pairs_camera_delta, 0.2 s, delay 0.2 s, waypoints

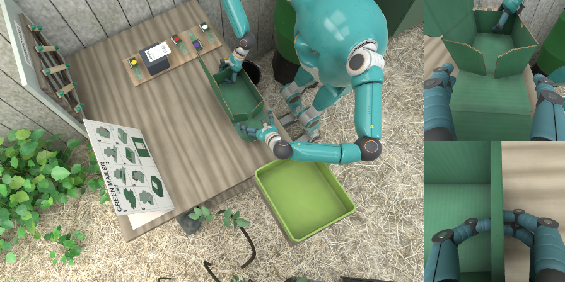R 61 -298 1467, -39 57 72, -45 -80 40, 4, tips 0 -10 127, 12 12 130, -12 10 130. L 188 -94 1316, -34 -55 76, 89 -44 9, 126, tips 0 75 145, 12 -74 147, -12 -74 147. Base. Camera 1254, -11 -39 -92

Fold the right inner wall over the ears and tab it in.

R: position x=-43 y=-9 z=+20 rotation rx=-0.5 ry=-2.2 rz=+1.1 grip=-4 thumb thumb_x=+0 thumb_y=+14 thumb_z=-9 index index_x=+0 index_y=-14 index_z=-8 middle middle_x=+0 middle_y=-13 middle_z=-8 | L: position x=-1 y=+0 z=+0 rotation rx=+0.4 ry=-0.2 rz=+0.3 thumb thumb_x=+0 thumb_y=+0 thumb_z=+0 index index_x=+0 index_y=+0 index_z=+0 middle middle_x=+0 middle_y=+0 middle_z=+0 | base forward=+0 left=+0 turn_left=+0.0
